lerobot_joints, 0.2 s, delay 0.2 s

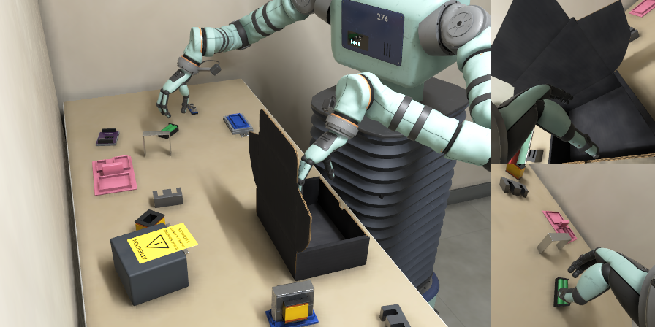R joints 13 57 -6 122 64 -95 72, 457 -357 879, 0 0 -100, 98 -18 0, 32, tips 13 17 104, 18 61 105, 3 61 105. L joints 46 53 -38 125 71 -110 97, 479 183 921, 0 0 -100, -100 0 0, 81, tips 13 10 103, 18 -89 104, 3 -89 105. Torso joints 239. Base. Camera 1193 813 1542, -55 -65 -52, -76 65 -1
{"right_j1.pos": 13.1, "right_j2.pos": 57.2, "right_j3.pos": -6.1, "right_j4.pos": 121.5, "right_j5.pos": 64.3, "right_j6.pos": -95.2, "right_j7.pos": 72.3, "right_grip.pos": 39, "right_thumb_x.pos": 12.8, "right_thumb_y.pos": 17.1, "right_thumb_z.pos": 104.2, "right_index_x.pos": 17.7, "right_index_y.pos": 61.3, "right_index_z.pos": 105.3, "right_middle_x.pos": 3.5, "right_middle_y.pos": 61.5, "right_middle_z.pos": 105.3, "left_j1.pos": 45.7, "left_j2.pos": 52.6, "left_j3.pos": -37.7, "left_j4.pos": 124.5, "left_j5.pos": 71.4, "left_j6.pos": -110.3, "left_j7.pos": 97.1, "left_grip.pos": 100, "left_thumb_x.pos": 12.7, "left_thumb_y.pos": 10.3, "left_thumb_z.pos": 103.3, "left_index_x.pos": 17.8, "left_index_y.pos": -89.0, "left_index_z.pos": 104.3, "left_middle_x.pos": 3.4, "left_middle_y.pos": -89.5, "left_middle_z.pos": 105.3, "t1.pos": 238.6, "forward.pos": 0.0, "left.pos": 0.0, "turn_left.pos": 0.0}

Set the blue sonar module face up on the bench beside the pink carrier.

{"right_j1.pos": 6.1, "right_j2.pos": 60.9, "right_j3.pos": 0.3, "right_j4.pos": 124.4, "right_j5.pos": 68.8, "right_j6.pos": -95.0, "right_j7.pos": 74.5, "right_grip.pos": 40, "right_thumb_x.pos": 12.9, "right_thumb_y.pos": 16.9, "right_thumb_z.pos": 104.2, "right_index_x.pos": 17.7, "right_index_y.pos": 61.5, "right_index_z.pos": 105.3, "right_middle_x.pos": 3.5, "right_middle_y.pos": 61.2, "right_middle_z.pos": 105.0, "left_j1.pos": 45.6, "left_j2.pos": 52.6, "left_j3.pos": -37.7, "left_j4.pos": 124.5, "left_j5.pos": 71.3, "left_j6.pos": -110.3, "left_j7.pos": 97.1, "left_grip.pos": 100, "left_thumb_x.pos": 12.7, "left_thumb_y.pos": 10.3, "left_thumb_z.pos": 103.3, "left_index_x.pos": 17.8, "left_index_y.pos": -89.0, "left_index_z.pos": 104.3, "left_middle_x.pos": 3.4, "left_middle_y.pos": -89.5, "left_middle_z.pos": 105.3, "t1.pos": 238.6, "forward.pos": -0.1, "left.pos": -0.1, "turn_left.pos": 0.0}
